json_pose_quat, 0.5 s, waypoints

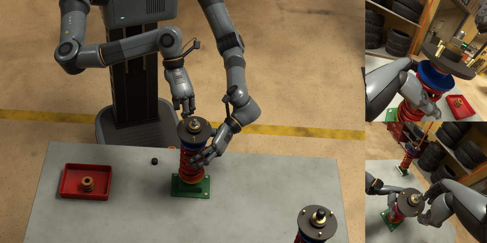R 623 15 405, 0 0 -100, 100 5 0, 37, tips 17 20 124, 26 73 125, 6 73 125, -13 40 66. L 663 42 232, -24 -85 -47, -96 28 -2, 96, tips 17 13 122, 29 -107 123, 6 -107 125, -13 -40 67. Base. Camera 1735 -347 1725, -61 20 -77, 27 96 3
{"right": {"position": [0.623, 0.015, 0.405], "rotation": [0.003, 0.689, 0.724, 0.000], "gripper": 0.037, "thumb": [0.017, 0.020, 0.124], "index": [0.026, 0.073, 0.125], "middle": [0.006, 0.073, 0.125], "ring": [-0.013, 0.040, 0.066]}, "left": {"position": [0.663, 0.042, 0.232], "rotation": [0.408, 0.512, -0.687, 0.315], "gripper": 0.096, "thumb": [0.017, 0.013, 0.122], "index": [0.029, -0.107, 0.123], "middle": [0.006, -0.107, 0.125], "ring": [-0.013, -0.040, 0.067]}, "base": [0.000, 0.000, 0.000]}

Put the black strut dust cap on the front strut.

{"right": {"position": [0.562, -0.035, 0.316], "rotation": [0.000, 0.687, 0.727, -0.002], "gripper": 0.036, "thumb": [0.017, 0.021, 0.124], "index": [0.026, 0.074, 0.125], "middle": [0.006, 0.074, 0.125]}, "left": {"index": [0.029, -0.107, 0.124], "middle": [0.006, -0.108, 0.124], "ring": [-0.013, -0.041, 0.067]}}
